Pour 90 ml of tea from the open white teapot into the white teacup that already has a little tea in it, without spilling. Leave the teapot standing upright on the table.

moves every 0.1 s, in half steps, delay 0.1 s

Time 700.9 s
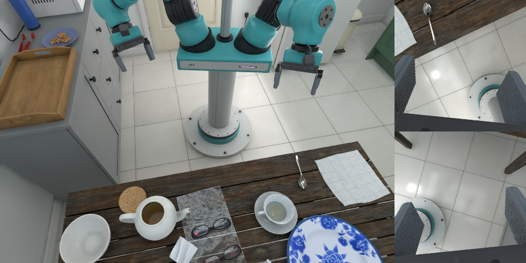C555 R447626402532580449417498444094 L569626367493590457410513541094

hold
R498504494
R495508486500502498500
R490516469502504494500
R485526453503504490500
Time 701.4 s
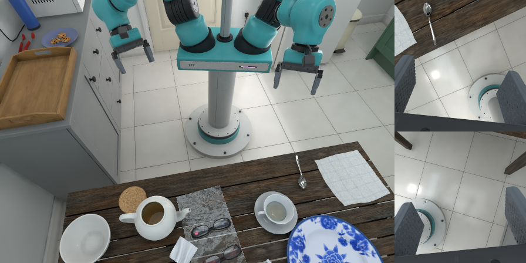C555 R446627400533580449417499445094 L569626367493590457410513541094

R481538434501504486500
R476544420499506484500
R474546412497508482500
R474546412493508481500
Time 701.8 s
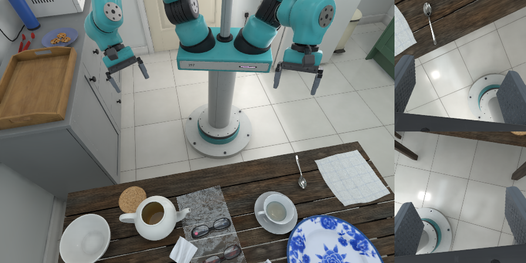C555 R442636385539576448415508448094 L569626367493590457410513541094

R474548410489508481500
R476546410487508481500
R477546408483508479500
R476546410479510478500
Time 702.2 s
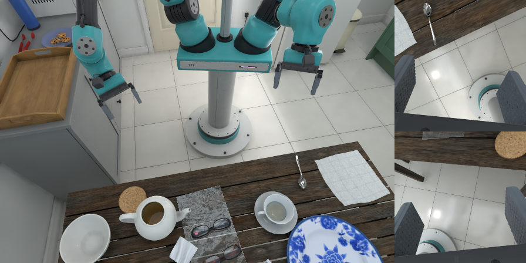C555 R436646365546566441414517452094 L569626367493590457410513541094

R479546408475512480500
R480542410473512482500
R482540414471512482500
R484538419471514484500
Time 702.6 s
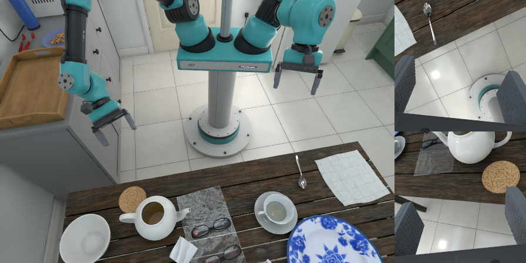C555 R432655346549547427413521455094 L569626367493590457410513541094

R487536425471518486500
R491534431469518488500
R492530439471520490500
R494526443473522492500
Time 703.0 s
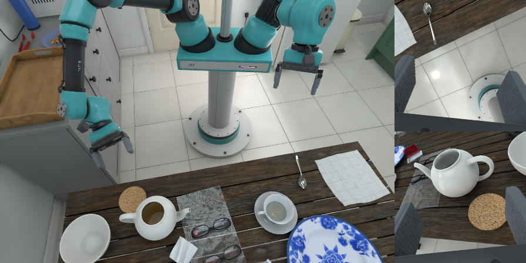C555 R429663330543525413410521461094 L569626367493590457410513541094

R499522454476524494500
R501520464480522497500
R500512474484518497500
R499508484490512499500
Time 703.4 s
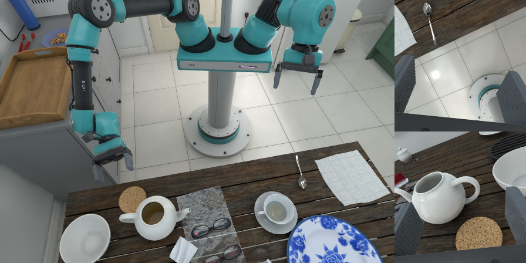C555 R429667320529508405406519473094 L569626367493590457410513541094

R501504492496506500500
hold
hold
hold
R502502496
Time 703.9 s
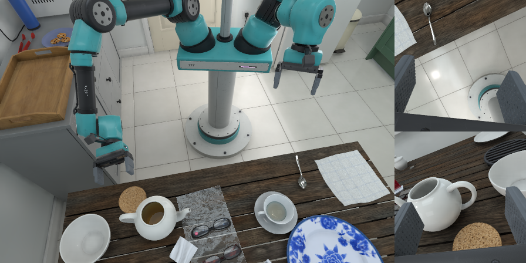C555 R429668318525505403405518476094 L569626367493590457410513541094

R503508488500500500486
R506516476504500502500
R507520464508500503460
R509530455516500503462
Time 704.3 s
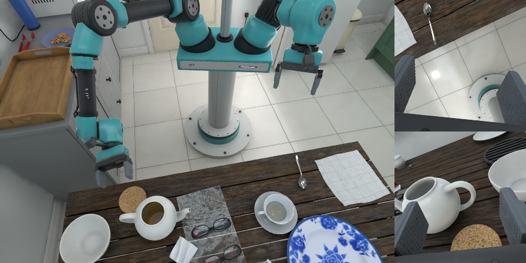C555 R429670315525507403404518477078 L569626367493590457410513541094

R510534449522500506460
R509530453520500505467
R509524461512502503500
R506518472506502502500
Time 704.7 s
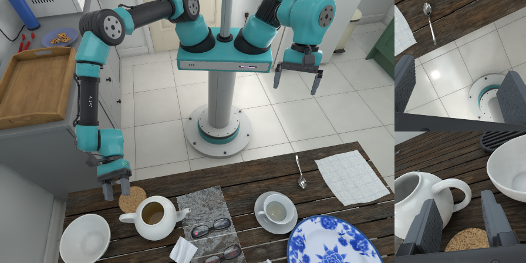C555 R431677304525521405404518478042 L569626367493590457410513541094

R503510484
R503504492
hold
hold
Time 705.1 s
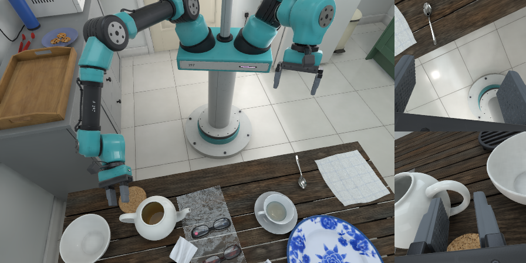C555 R432679301524522406404517479031 L569626367493590457410513541094

hold
R500504498
R500510494
R503520490
R505526484
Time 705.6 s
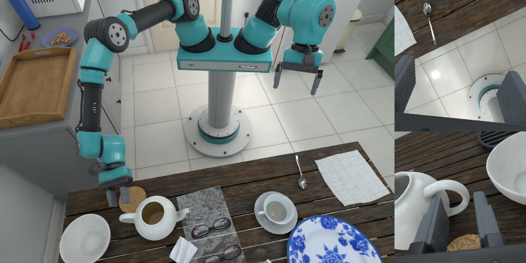C555 R432680300524522406404517479031 L569626367493590457410513541094

R506530478
R506524474
R508518474
R508508474
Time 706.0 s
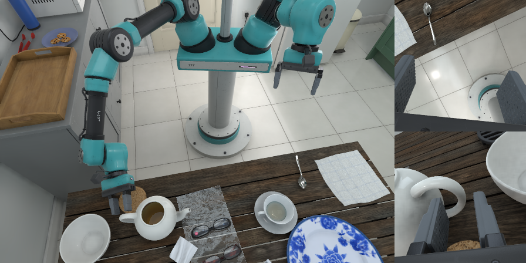C555 R434686295524522406404517479031 L569626367493590457410513541094

R506506476
R504506476
R506506478
R505504480500500498500
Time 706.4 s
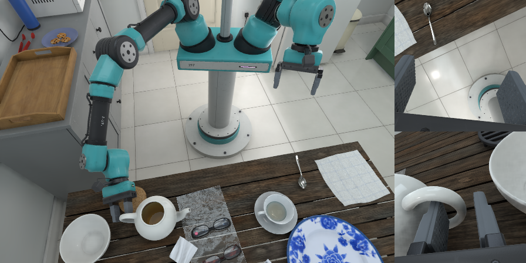C555 R435687290524522406404517479031 L569626367493590457410513541094

R505506486504500494500
R501504492509502489496
R500504496511504485500
R500506498511506485500
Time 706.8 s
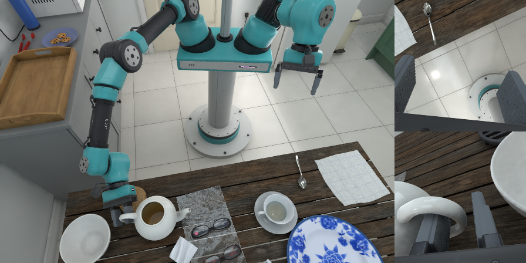C555 R436688288525525406405524481027 L569626367493590457410513541094

R502504498511504487500
R502504498511504487497
R502506498509504485500
R502508498509504485500
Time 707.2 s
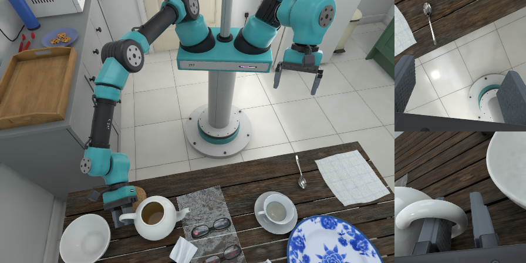C555 R436689287525530408408536486025 L569626367493590457410513541094

R504506498511506485500
R504506496511506487496
R502506498511504487500
R502508498511504487500
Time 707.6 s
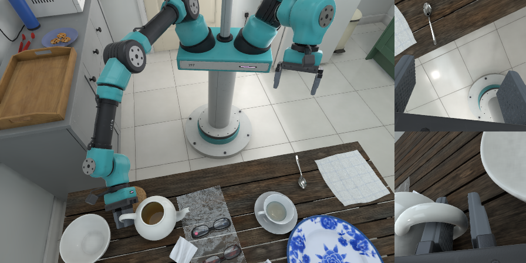C555 R437691287526534409412547492021 L569626367493590457410513541094

R502502498507504492500
R504500500
hold
hold
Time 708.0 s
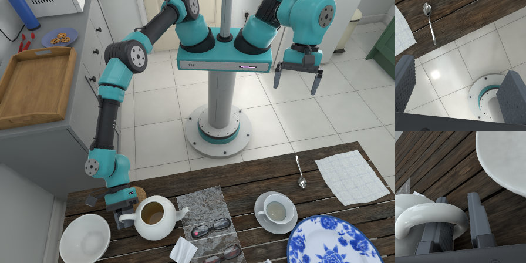C555 R437691287526536410414551496020 L569626367493590457410513541094

hold
R500500500500500500480
hold
hold
hold
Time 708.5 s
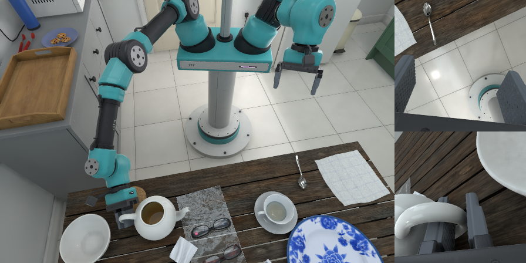C555 R437691287526536410414551496017 L569626367493590457410513541094

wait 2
R500496500
R500490500500500498500
R500480498
R502468500
R504458500501500492500
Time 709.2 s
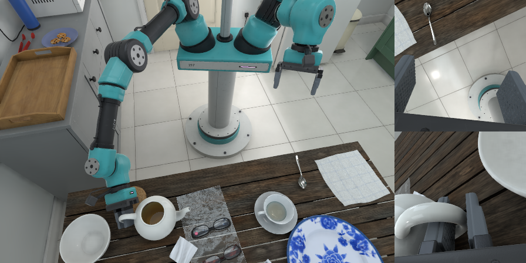C555 R437691287525537410413550496016 L569626367493590457410513541094

R504452502501500488500
R504458502
R504466500499500490500
R506476500
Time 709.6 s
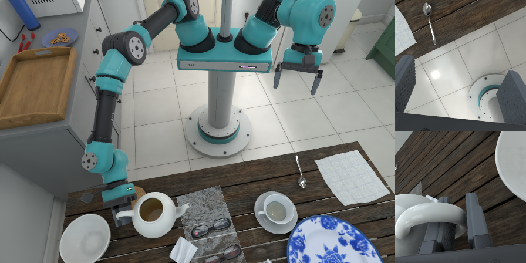C555 R438682287526536410414552496016 L569626367493590457410513541094

R504484502501500492500
hold
hold
R502496500
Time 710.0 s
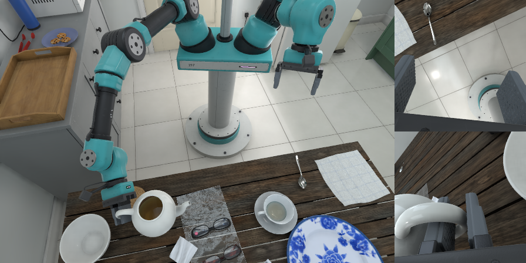C555 R439679287527535410415553496016 L569626367493590457410513541094

R502496500501500492500
hold
hold
R504494504 L501502490502498500500
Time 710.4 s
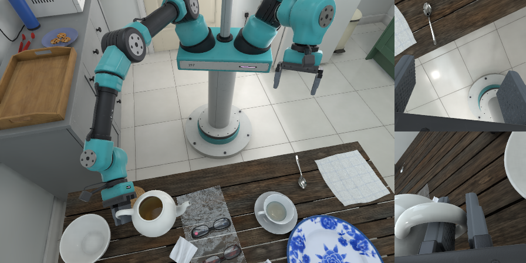C555 R439679287527535410416554496016 L569626367493590457410513541094

R510490507502502496500 L502506478502494500500
R521486510506504496500 L503512458504490502500
R533480512508506497500 L504518440506486502500
R545480515510508497500 L503524424508482505500
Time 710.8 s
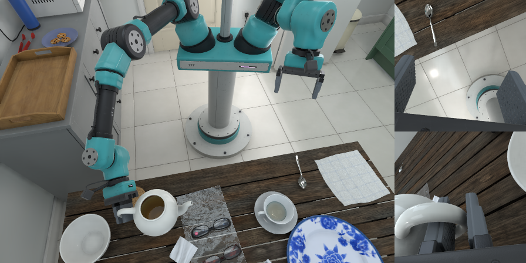C555 R441678288525537411415553498016 L569627362494591458408511538094

R553478518514508499500 L504524418508482507500
R553480518514506499500 L503520430506484504500
R541482515510506499500 L502514450504488504500
R537488515508508499500 L501510458504490504500
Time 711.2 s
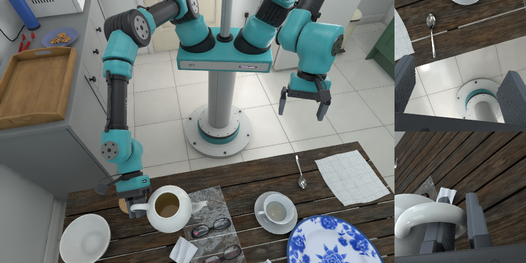C555 R451674291519546413413550507016 L570632347496593463404506526094

R537488515508508499500 L503510460504492502500
R547482519506510500500 L502514448504490504500
R562474525502516506500 L503520428503484508500
R570474527495518510500 L504522420503482510500
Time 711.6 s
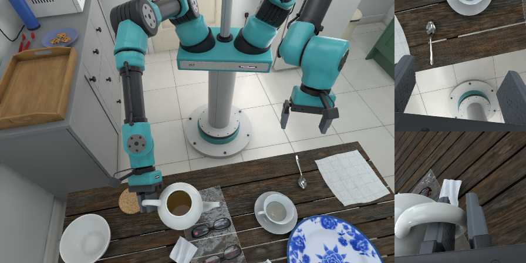C555 R460672294511551415412546516016 L570635337495594466402502519094

R571480523489512507500 L503522426503484510500
R569478515485506507500 L501520432501486510500
R573478513485504507500 L501520426499486512500
R583482514485500509500 L502522416499484514500
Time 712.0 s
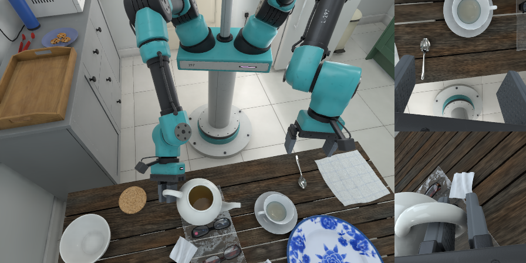C555 R474668299498547412410538522017 L570639321492594468400494507094

R583486514489498507500 L502524410499484516500
R575490513493498508500 L501526406497484518500
R559494510496500504500 L502522414495486518500
R550500508498500500500 L501520424495488516500
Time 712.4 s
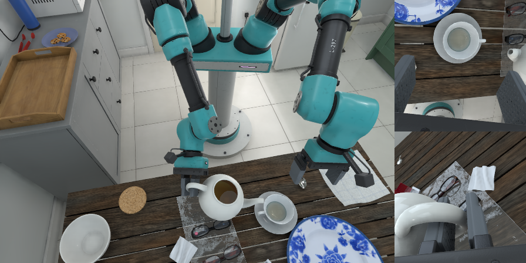C555 R491666302494540409407530520017 L571645301485593466402482496094

R534500506 L500514442493490512500
R520500503 L501510464495494508500
R510496503498500496500 L501502482496498506500
R506496500
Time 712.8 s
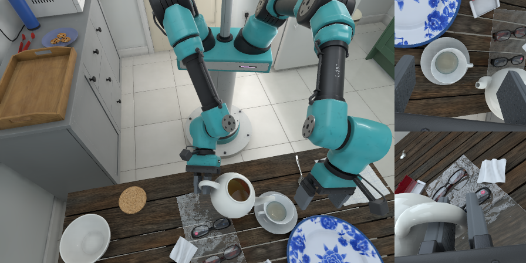C555 R499666304493539408406528520016 L571648289479590461404473489094

hold
L500500500
hold
L500500500
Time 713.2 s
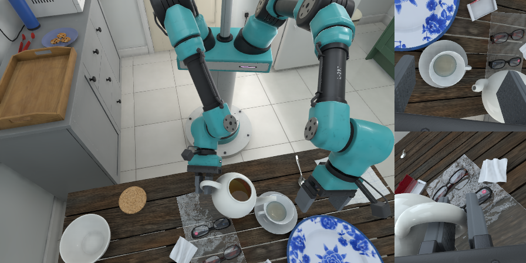C555 R499667304492539408406527520016 L571648288477589460405471490094

R500494500498500496500
R502494502500500500500
R502496502500500502500
R502500502500500504500
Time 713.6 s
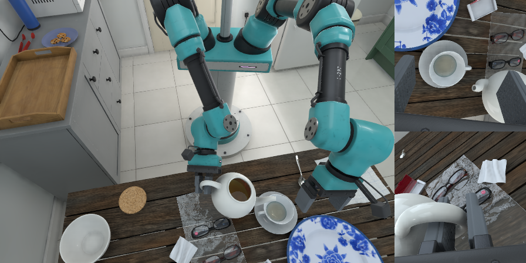C555 R499666304491539408405525520016 L571648288478589460405471490094

R502506502502500506500
R504504502501500508500
R506498500501500510500
R508490501501500510500
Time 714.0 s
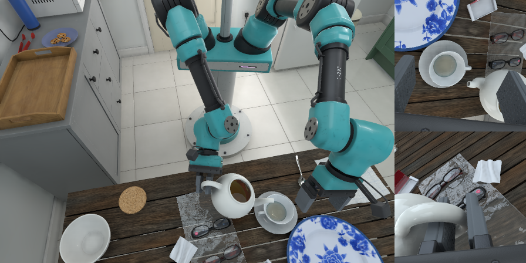C555 R500668304488540409403516520016 L571648288478589460405471490094

R508484501501500510500
R506478498501500510500
R506474498501500508500
R508474499500498506500
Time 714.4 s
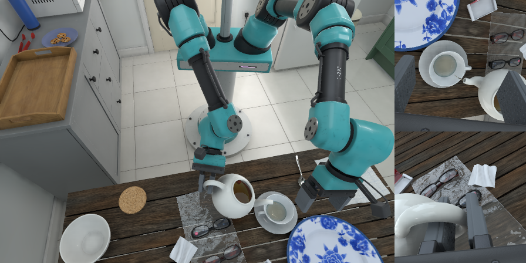C555 R501665304483540410402504520016 L571648288478589460405471490094

R508476499500498504500
R506482498500500502500
R504486500500502500500
hold
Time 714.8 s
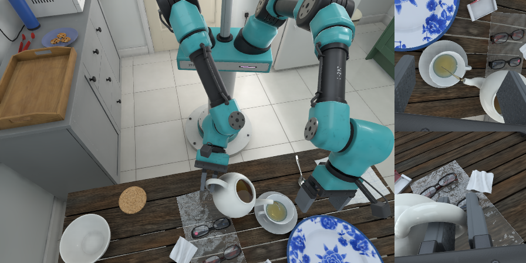C555 R502661304480539410402496520016 L571648288478589460405471490094

hold
hold
hold
R500496500
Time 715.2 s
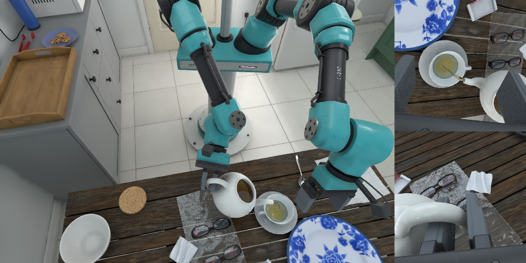C555 R502661304479539410402495520016 L571648288478589460405471490094

hold
hold
hold
hold
